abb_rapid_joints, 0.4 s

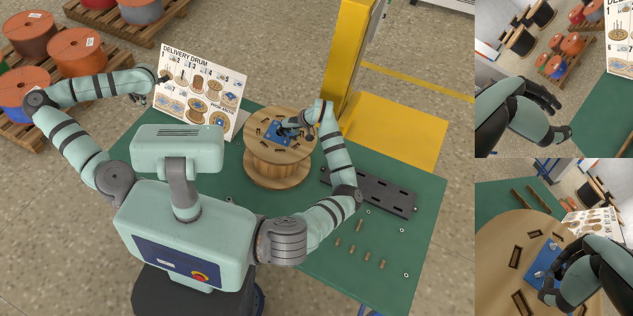R joints 54 38 -28 85 -130 102 109, 515 -131 218, 0 -1 -100, 17 98 -1, 5, tips 15 26 90, 15 49 92, 6 36 58. L joints 101 93 -86 126 122 -128 161, 398 377 348, 0 0 -100, -41 -91 0, 27, tips 13 -20 104, 18 -59 105, 3 -59 105. Torso joints 346. Base. Camera -332 -259 1289, 54 21 -82, 34 -94 -1
T_ROB_R: MoveAbsJ [53.7,37.8,-28.0,85.0,-129.8,102.5,109.2], vmax, fine, tool0;
T_ROB_R: g_MoveTo 4.6;
T_ROB_R: Set_thumb [14.7,25.7,90.2];
T_ROB_R: Set_index [15.2,49.5,91.9];
T_ROB_R: Set_middle [5.5,36.3,57.9];
T_ROB_L: MoveAbsJ [100.6,93.1,-85.6,125.6,122.4,-128.1,160.9], vmax, fine, tool0;
T_ROB_L: g_MoveTo 26.5;
T_ROB_L: Set_thumb [12.6,-20.0,104.0];
T_ROB_L: Set_index [17.8,-58.9,105.1];
T_ROB_L: Set_middle [3.3,-59.3,105.1];
Set_torso [345.7];
Set_base [0.0,0.0,0.0];

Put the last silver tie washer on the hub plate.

T_ROB_R: MoveAbsJ [52.9,37.8,-27.9,85.9,-130.0,102.0,109.6], vmax, fine, tool0;
T_ROB_R: g_MoveTo 1.3;
T_ROB_R: Set_thumb [14.8,27.8,89.3];
T_ROB_R: Set_index [16.0,47.0,90.1];
T_ROB_R: Set_middle [5.5,36.3,58.5];
T_ROB_L: MoveAbsJ [100.6,93.1,-85.6,125.5,122.4,-128.1,160.9], vmax, fine, tool0;
T_ROB_L: g_MoveTo 26.6;
T_ROB_L: Set_thumb [12.7,-19.9,104.0];
T_ROB_L: Set_middle [3.4,-58.8,105.1];
Set_base [0.0,-0.1,0.0];
